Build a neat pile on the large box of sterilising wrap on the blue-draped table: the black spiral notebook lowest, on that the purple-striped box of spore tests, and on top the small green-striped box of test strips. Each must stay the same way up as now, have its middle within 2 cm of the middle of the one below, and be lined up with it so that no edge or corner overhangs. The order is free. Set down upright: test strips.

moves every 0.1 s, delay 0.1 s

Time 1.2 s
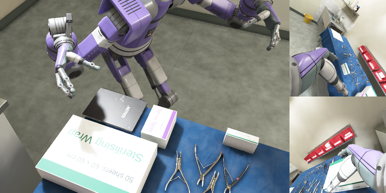C550 R454664402578535449445502417096t515488623i521606624m504606625r487607622e420717475 L604665458435530430424471558096t515512623i521394624m504394625r487393622e615706550

hold
R498504503502500498500t500506501i500494501m500494500r500494500 L495501498499502498500
R496509507505501496500t500511501i500489501m500488500r500488500 L488503494497504494500
R493515510509501493500t500511501i500488501m500488500r500488500 L481504490495506491500
R491519513511501491500t500512500i500488500m500488500r500488500 L475505488494508489500
R490521515513501490500t500512500i500489500m500488500r500488500 L472506487493510487500
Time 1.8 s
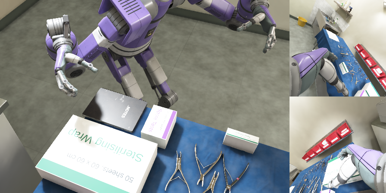C550 R452669405581534451445514418080t515499624i521594626m504595625r488595622e421718478 L598667455433533433426482565096t515512623i521394624m504394625r487393622e614708548

R489523516514501490500t500512500i500489500m500488500r500488500 L470507486493511486500
R489524516514502489500t500513500i500489500m500488500r500488500 L469507485492511486500
R489524517514502489500t500511500i500488500m500488500r500488500 L469506485492510486500
R489524517515501489500t500510500i500490500m500489500r500493500e503501526 L469506485492510486500
R489524517514501490500t500502500i500494500m500495500r500495500e500496532 L470506486493510486500
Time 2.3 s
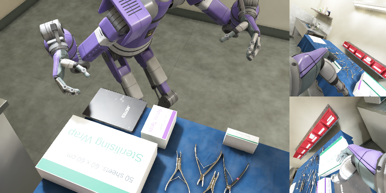C550 R447680413585529456448543426048t515515624i521578626m504578625r488578622e425722489 L582670449431541441438508578096t515512623i521394624m504394625r487393622e610713542

R489524517514501490500t500502500i500497500m500497500r500497500e501496531 L470507486493510486500
R490524517514501489500t500499500e501492532 L469506486492511487500
R489524517515501489500t500509499i500494499m500497499e501491532 L469506485492511486500
R489524517514502489500t500502500i500500499m500499500e504494525 L469507486492510486500
R489524516514502489500t500507499i500497499m500498499e506498518 L469507486493510486500
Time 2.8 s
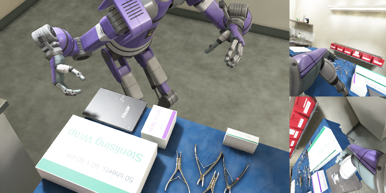C550 R441694424590521461460573445032t515522624i521569625m504571625r488572622e426719506 L564674440433553448462536585096t515512623i521394624m504394625r487393622e607715534

R489525517514501489500t500499500i500503500m500501500e505498515 L469507485493511486500
R490524516514501490500i500502501 L469506485492511486500
R491524516514501490500e500489519 L469506486492510486500
R493524513514501490500e498486519 L469506487492510486500
R496524510515502489500e497488514 L469507486493510486500
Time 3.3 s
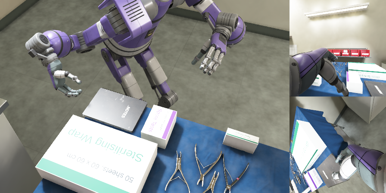C550 R436706432592512463474590465033t515523624i521571625m504571625r488572622e428717516 L548678433438562452489553584096t515512623i521394624m504394625r487393622e603714524

R501525505515502489500e496488511 L468507485493510486500
R504525501514502490500e496491506 L468506486493511486500
R506522499513501491500e495493502 L469506487492511486500
R506519498511501492500e493491501 L469507486492510486500
R505514498508501494500e494492501 L468507486492510487500
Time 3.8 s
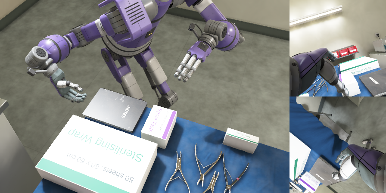C550 R437720435593503462494600493033t515523624i521571626m504571625r488572622e426712521 L530683425448572454524564573096t515512623i521394624m504394625r487393622e600710512

R503510499506501496500 L468507486493511486500
R502505499503500498500 L469506486493510486500
R501502499501500499500 L468506486492510486500
L468507486492511486500
L468507486492511486500
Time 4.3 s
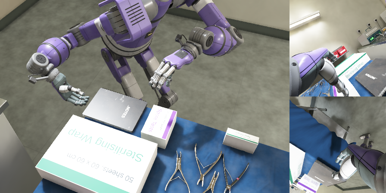C550 R438723434592500461500600500033t515523624i521571626m504571625r488572622e425710521 L513687417458578453554563556096t515512623i521394624m504394625r487393622e594702499

L469506487492510486500e492470477
L468507487492510486500e495459477
L469508487493510486500e492455478
L469509487493510487500e486456479
L473514489493509488500e484462483
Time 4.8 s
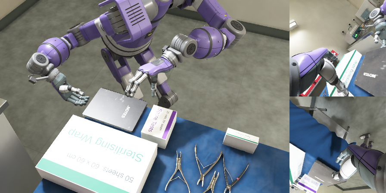C550 R438723434592500461500600500033t515523624i521571626m504571625r488572622e425710521 L496691410470580449578551535096t515512623i521394624m504394625r487393622e588685487

L480521491495507491500e486475489
L487527494497505494500e488492493
L493529497498503497500
L497524499499501498500
L500517500
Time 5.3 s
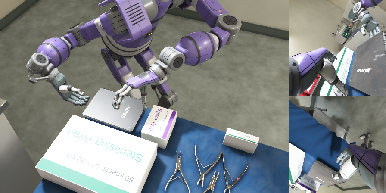C550 R438723434592500461500600500033t515523624i521571626m504571625r488572622e425710521 L488704406475580446587543523096t515512623i521394624m504394625r487393622e581675481

L500510501500500500500
L500504500
L500501500
hold
hold
R502499499 L500504500
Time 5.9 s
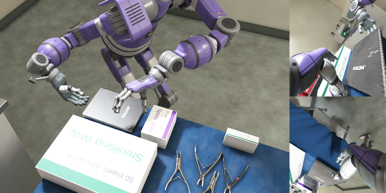C550 R438723434592500461500600500033t515523624i521571626m504571625r488572622e425710521 L488707406475580445588542523096t515512623i521394624m504394625r487393622e580678481

R504499498 L500510499
R507499496 L499514499
R508499495 L497515500
R509499496 L493512502
R509499496 L489506505
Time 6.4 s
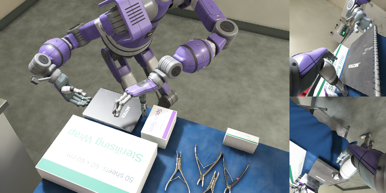C550 R441723432592500461500600500033t515523624i521571626m504571625r488572622e425710520 L487713406475580445588543523096t515512623i521394624m504394625r487393622e580682482

R508500496 L485502506
R507500497 L483500507
R506500498 L485500506
R504500499 L490500504
L494500502
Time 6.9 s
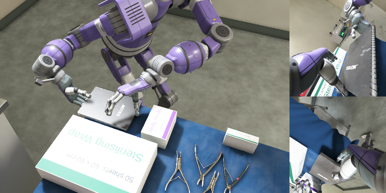C550 R445723431592500461500600500033t515523624i521571626m504571625r488572622e425711520 L479714409475580445588542523096t514513623i521394624m504394625r487393622e575686481

L498500501t502499501
R500500500
hold
hold
Ri500499500r500499500 L500499500
Rt500504501i500494500m500496501r500495500 L502495499
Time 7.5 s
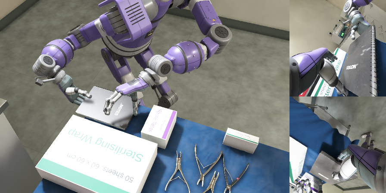C550 R445723430592500461500600500033t515523624i521571626m504571625r488572622e425712520 L479714410475580445588542523096t515512623i521394624m504394625r487393622e574687481

R501500499r500495500 L503489499
Rt500504500i500494500m500495500r500495500 L505483498
R501501500t500506500i500494500m500494500r500495500 L505478498
R501501500t500506500i500494500m500494500r500495500 L505474498t499500500
Rt500505500i500494500m500495500r500495500 L504471498e504477497
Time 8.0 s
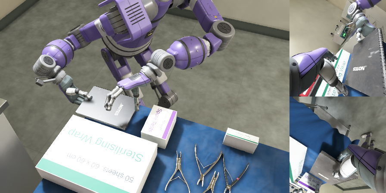C550 R446723430592500461500600500020t515529625i521563626m504565626r488565622e425712520 L480706409475580445588543523096t516512623i521394624m504394625r487393622e576682480

Rt500505500i500494500m500494500r500495500 L504471498e504472497
Rt500505500i500498500m500494500r500495500 L503474499e504470498
Rt500505499i500499499m500494499r500495500 L502480500e503474499
Rt500507498i500493498m500498499r500492500 L501488500e503482501
Rt502522491i499485494m500494496r500496499 L501494499e502490501
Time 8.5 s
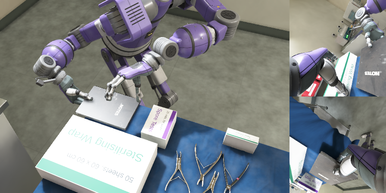C550 R446723430592500461500600500010t515534625i521559626m504559626r487559622e425712520 L482693408475580445588542523096t515512623i521394624m504394625r487393622e578668479

Rt504534483i498478491m501490494r501494497 Le500497500
Rt505538479i498477489m501489494r501492497
Rt505537480r501493497
R500499500m500490495 L502500501500499500500
R500494500499500496500r501493497 L511499505500497500500
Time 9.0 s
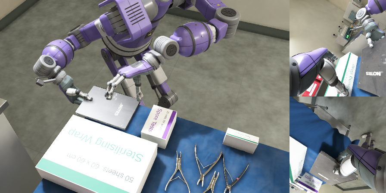C550 R446723430592500462500600500007t516535624i523557626m505558625r487557622e425712520 L482692408476580445588542523096t515512623i521394624m504394625r487393622e578666479

R499487500497500493500 L523497509500496500500
R499481501496500491500 L534496513500494500500e531495516
R499476501496500489500 L542494516500493500500e535489520
R499470501496500489500 L545494518500492500500e538494525
R499466500497499491500 L546494518500492500500
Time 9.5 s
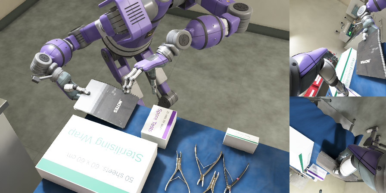C550 R445713430591485462514599494007t517535624i523557625m504557624r488555621e426712519 L499689414481580443585543532096t515512623i521394624m504394625r487393622e591665486

R498464499497499494500t503537480i497477489m500492496r500496499 L547494518501492500500
R496463496498500495500e490493492 L548493518501492500500
R494466490 L548493518500492500500e530503534
R491472481499500497500 L548494518500491500500e527504535
R487481471 L548494518501491500500
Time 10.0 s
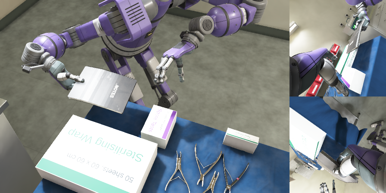C550 R443696428590477463522597491007t517535624i521557625m504556624r487554621e420708515 L523686423489580441579543543096t515512623i521394624m504394625r487393622e609666502

R484488463 L547493518501492500500
R483494458 L547494518500492499500
R482498455500501499500t502538480i499476489m501493497r501496498 L548494518500491499500
R481501454 L547493517501492500500
R481503453 L547493517501492500500
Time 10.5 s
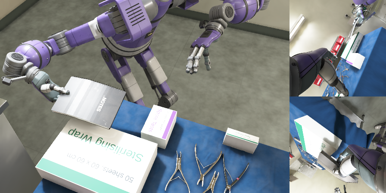C550 R434689406590475463523597491007t516535624i520557625m504556624r487554621e410702496 L552682434500580440570543557096t515512623i521394624m504394625r487393622e622665525

R481505453 L548493518500491500500e510492546
R482506456 L547494518500491500500
R484506462 L547494518501492500500
R487507467 L547493518501492500500
R491506477 L542495516500492500500
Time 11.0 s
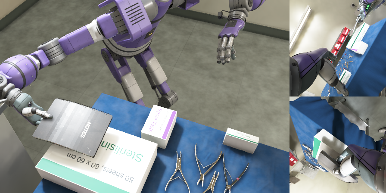C550 R424692383589475463524597491007t516535624i520557625m504556624r488554621e407695472 L578679443509580441560543567096t515512623i521394624m504394625r487393622e627662549

R495504486 L535496513500494500500
R497502494 L524497509501496500500
L516497506500497500500
R500500500500501499500 L508498503
hold
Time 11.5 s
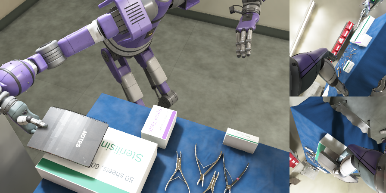C550 R422694377589475463523597491007t516535624i520557625m504556624r488554621e408692464 L593677449514580442554543572096t515512623i521394624m504394625r487393622e626662562

hold
Rt501538480m500493498r501497499
R500500500
R500504500500500501500
R500508500501500504500
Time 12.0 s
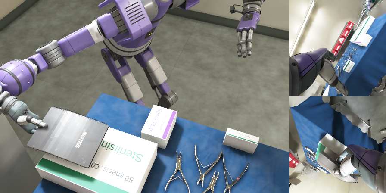C550 R422694377589475462523597491007t516535624i520557625m504557625r488555621e408692464 L593677449514580442554543572096t515512623i521394624m504394625r487393622e626662562

R499512500503500506500
R500514501503500507500
R500514500503500508500
R500513500503500508500
R500510500503500507500
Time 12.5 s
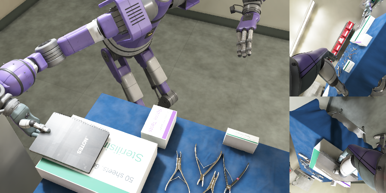C550 R422702377592489461510599496007t515535624i520557625m503557625r488555622e407691465 L593677449514580442554543572096t515512623i521394624m504394625r487393622e626662562

R500508500503500506500t501529487i500482493m501494498r500496498
R500505500502500504500t500510497i500494498m500498499r500498499
R500503500501500502500t501499500i499501500m500500499r500499500
Rt500499500i498502500m500501500r501500500
Rt501499500i499502500m500502500r501501499
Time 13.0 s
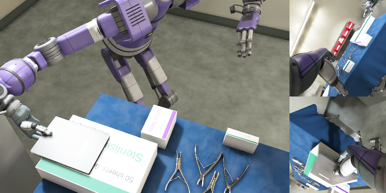C550 R422706377592498461501600499010t515533625i520558626m503558625r488558622e407690465 L593677449514580442554543572096t515512623i521394624m504394625r487393622e626662562

Rt500499500i500502500m500502500r500502499
Rt500495499i500505499m500505499r500505499
Rt500490500i500510500m500510500r500512500
Rt500492500i501509500r500511500
Rm500505500r499507500
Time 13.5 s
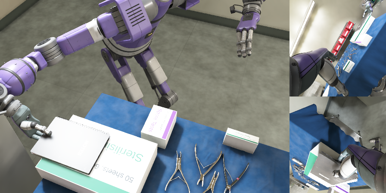C550 R422706377592498461502600500025t515526624i520566625m503566625r488566622e407690465 L593677449514580442554543572096t515512623i521394624m504394625r487393622e626662562

Rt500501500i501499500m500499500r499499500
R496500502t500498500i500502500m501502500r500501500
R489500505r500502500
R484499507
R481498508499499501500t501500500i500500499m500501500r500501500
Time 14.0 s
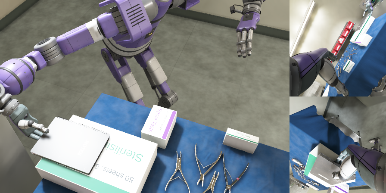C550 R418705379592498461502600500033t515523624i521571626m504571625r488571622e407689466 L593677449514580442554543572096t515512623i521394624m504394625r487393622e626662562

R481497508496498503500t500495500i500505500m500505500r500505500
R484495507493497505500t500490500i500511500m500510500r500510500
R489493506491496507500t500484500i500516500m500515500r500515500
R493492504488495509500t500482500i500517500m500517500r500517500
R497494502487495510500t500483500i500516500m500517500r500516500
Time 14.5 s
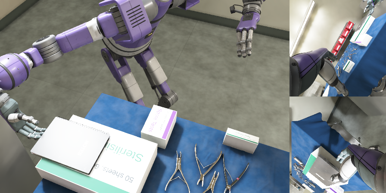C550 R410703383594502466493599488057t515511624i521583625m504583626r487584622e406687466 L593677449514580442554543572096t515512623i521394624m504394625r487393622e626662562

R499496500487495511500r500511500
R501497499486494511500
R501499499486494510500
R501499499486494510500
R501499499486494510500
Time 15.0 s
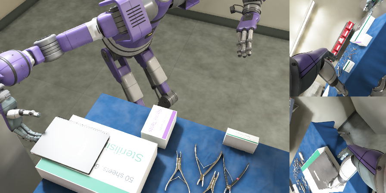C550 R410702383596514474477589462085t515497624i521596626m504597626r487597622e405689470 L593677449514580442554543572096t515512623i521394624m504394625r487393622e626662562

R501499499486494510500
R501499499486495510500
R502498499486495510500
R501499500486494511500
R501499500486494511500
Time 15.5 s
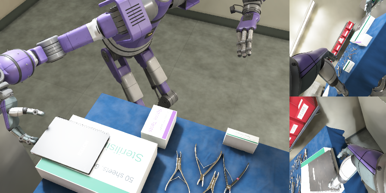C550 R411701383594527479466570437085t515497624i521596626m504597625r487597622e406693473 L593677449514580442554543572096t515512623i521394624m504394625r487393622e626662562

R501499499487494510500
R502499499486494510500
R502499499486494510500
R502499500487495510500
R501499500487495510500
